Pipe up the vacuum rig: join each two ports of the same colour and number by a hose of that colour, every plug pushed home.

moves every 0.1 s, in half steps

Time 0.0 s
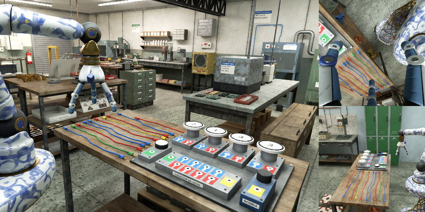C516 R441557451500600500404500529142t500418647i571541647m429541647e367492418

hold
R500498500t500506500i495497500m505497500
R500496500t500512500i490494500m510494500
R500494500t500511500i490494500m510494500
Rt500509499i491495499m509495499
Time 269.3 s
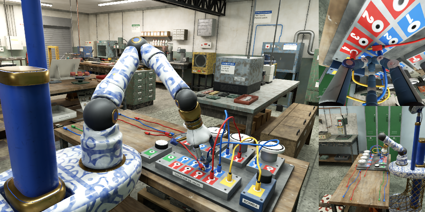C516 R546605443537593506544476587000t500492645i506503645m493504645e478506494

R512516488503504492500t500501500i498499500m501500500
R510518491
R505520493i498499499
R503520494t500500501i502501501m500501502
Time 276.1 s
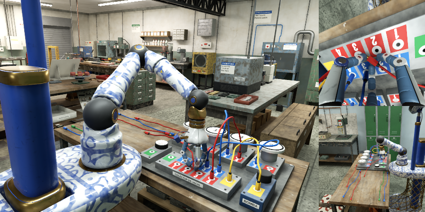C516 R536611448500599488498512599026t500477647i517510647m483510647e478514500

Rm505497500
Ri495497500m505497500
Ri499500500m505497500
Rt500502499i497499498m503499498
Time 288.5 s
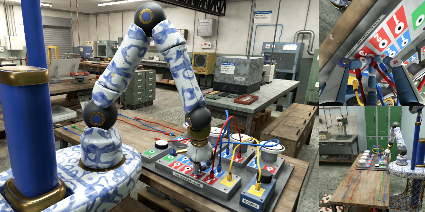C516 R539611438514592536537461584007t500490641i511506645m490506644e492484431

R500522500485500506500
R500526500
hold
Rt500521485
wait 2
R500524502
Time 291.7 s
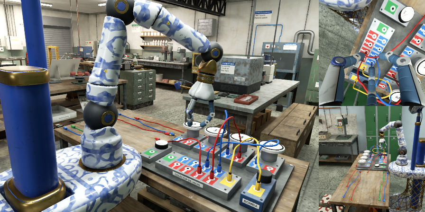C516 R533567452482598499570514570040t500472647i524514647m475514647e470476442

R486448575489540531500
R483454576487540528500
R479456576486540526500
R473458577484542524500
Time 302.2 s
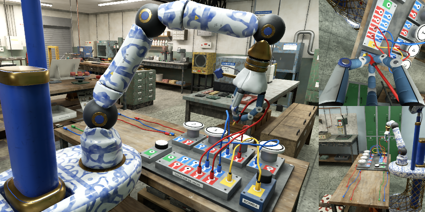C516 R560552414489597521574494567010t500488644i511506645m489507645e492484434

hold
R502500500
R508500501i470491479
R518498503502500498500
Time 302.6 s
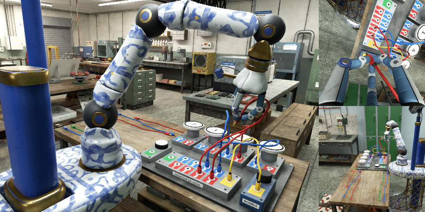C516 R561552415489597521574494567010t500487644i511506645m489507645e493485434

R533498507505496495500t500510495
R549500512506494491500i470491478
R560502520511490484500
R563506526516484478500t500509495
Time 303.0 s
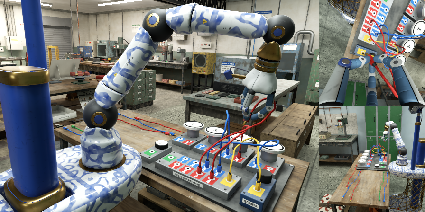C516 R570552417495597525571486569010t500487644i511506645m489507645e498488433

R560512530519480473500i470491479
R557516534521480471500
R551522535521480469500t500509496
R547528534521480469500m530490478
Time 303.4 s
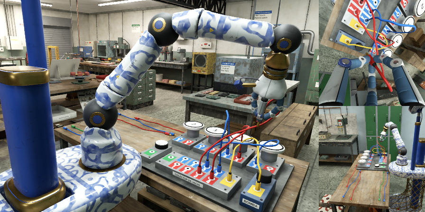C516 R583555424508592538555464575010t500487644i511506645m489507645e502491431

R544534538521480469500i469491478
R542540539519480471500
R540544541516484474500
R536548540513488480500i470492479
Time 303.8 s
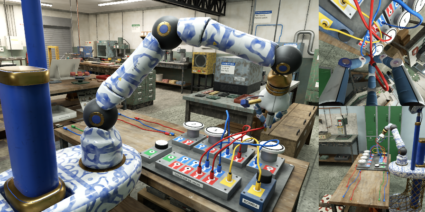C516 R592563433519583552535445575010t500487644i511506645m489507645e506493428

R532552538508492487500m530491479
R529550533
R523548530t500508496i469491478
R520546526500500498500
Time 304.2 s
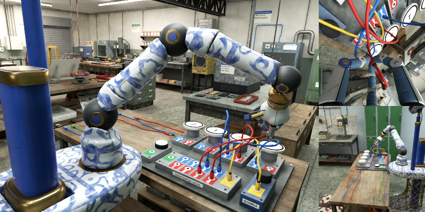C516 R598573440521580556529440575010t500487644i511507645m489507645e511498429

R517544523
R517542521i470492479
R515540519e520522511
R515538517i469492478e520524511
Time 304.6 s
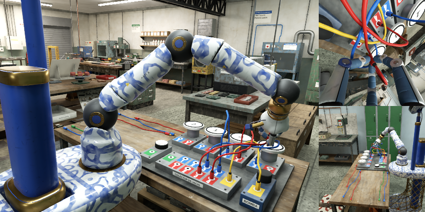C516 R602582445521580556528440575010t500487644i511507645m489507645e516503430

R514540514e519522507
R514540514
R516538513t500517490i474485481m526485481
R516538513
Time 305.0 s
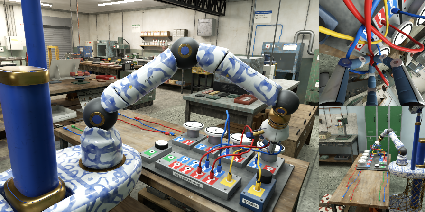C516 R605591448521580556528440575010t500487644i511506645m488506645e520508431

R516538511
R517538509
R517536507
R515534507
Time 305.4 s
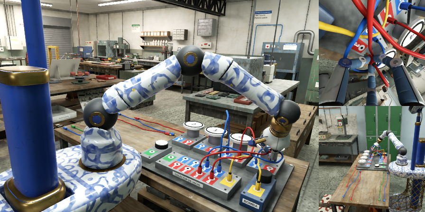C516 R609599450521580556528440575010t500487644i512505645m488505645e524514432

R513528506
R511524506
R508516503
R504510503
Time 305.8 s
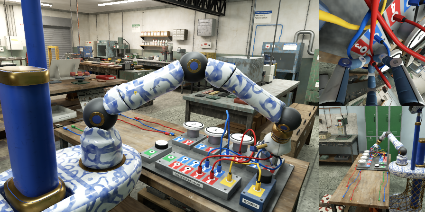C516 R611604451522580556528440575009t500487644i512505645m489505645e526518431

hold
R502502500
hold
hold
R502504502497500504500
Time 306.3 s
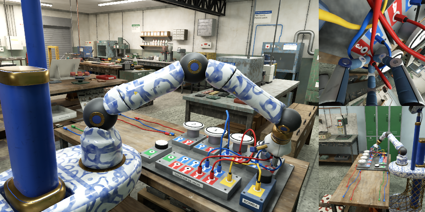C516 R611604451522580556528440575009t500487644i512505645m489505645e526518431

R502508502495500507500
R504512503495500507500
R504514503497500506500
R502516502
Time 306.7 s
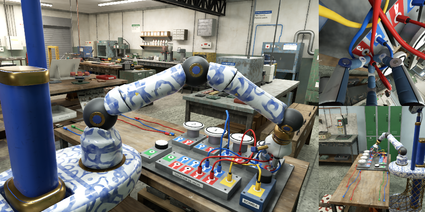C516 R611607451517583554531444577009t500487644i512504645m489505645e528521433

R502514502
R502512500
R502510500
hold
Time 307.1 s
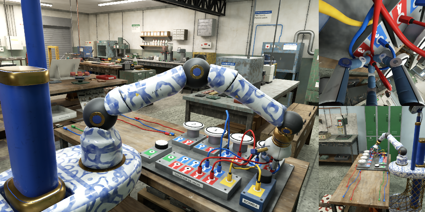C516 R611609451517582554531444576009t500487644i512505645m489506645e528523433

hold
hold
R502508500t500526482i464482468m535481468
R502514500498500500500t500528480i462480464m537479464
R502518500t500528479i461480462m537479463
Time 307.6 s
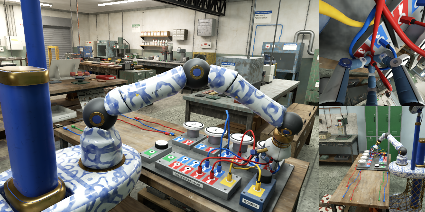C516 R611610451518583553531444577008t500489643i512505645m489506645e529523433

R502520502t500527480
R502520502
R502524502
R502526502
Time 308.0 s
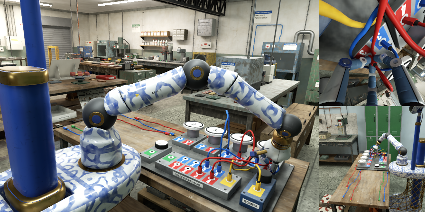C516 R611612451518583553531444577008t500490642i512506645m490507644e529524433

R502528502
R502522502
hold
hold
R500514498t500522485i464480468m534479469
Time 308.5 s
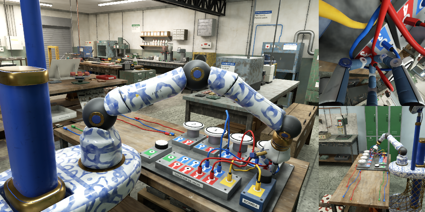C516 R611612451518583554531444577008t500490642i512506645m490507644e529524432

R501506496t500510495i479488485m519487486
R499500496t500494502i499500498m499499499
R499498496t500488504i507505501m491504502
R500494498498502502500t500487504i508506501m491504502
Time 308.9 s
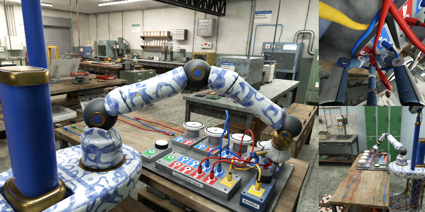C516 R611612450518583553531444577019t500483645i516508645m486509645e529523432

R500490498t500491503i507505502m491504502
R500486500496500501500i505504502m492503502
R500482498493500503500t500498501i503503502
R501474496487500504500t500501500i502503501m495502501
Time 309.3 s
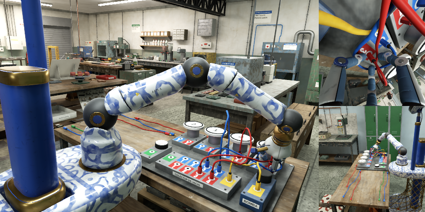C516 R611608450516585550533448579033t500476647i522513647m479511647e528522433

R499470494483500505500t500504499i496498499m504499499
R499468494479498507500t500508497i489494495m511495496
R499466492474498508500t500511496i485491493m516492493
R498466489474500508500t500498501i501500501m499501501
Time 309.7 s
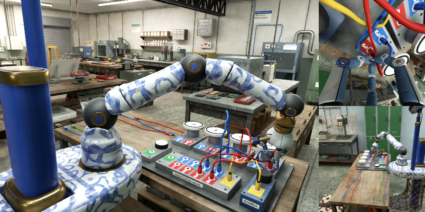C516 R611601448512593535534463586011t500485644i511507643m489506643e527520439

R498464489474500508500
R498464489476500508500
R500464488477500506500
R500460488481500505500t500499500
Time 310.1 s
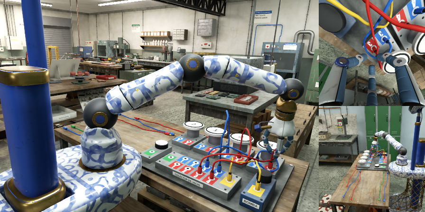C516 R610594445507598519536480591027t500478647i518511647m481511647e526520443

R498458486485500506500
R498458486489498504500
R500458488493498503500
R500456488496500501500
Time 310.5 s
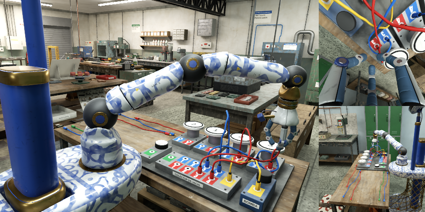C516 R610585442504599512536487592028t500478647i519511647m481511647e526520443

R500456488
R500456488
R500460490
R499470494
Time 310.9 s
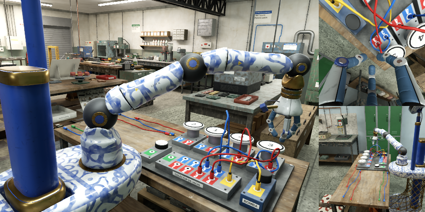C516 R610576439504599512536488592028t500478647i519511647m481511647e526519441

R499480496
R500490498
hold
hold
hold
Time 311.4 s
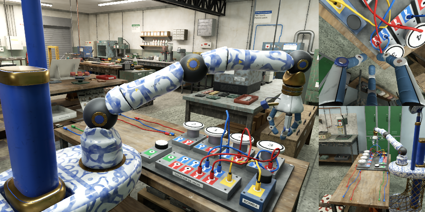C516 R610574439504599512536488592028t500478647i519511647m481511647e527520440

R495488503
R487476508
R468458519500496500500e471456526
R452442533500490500500e455438537
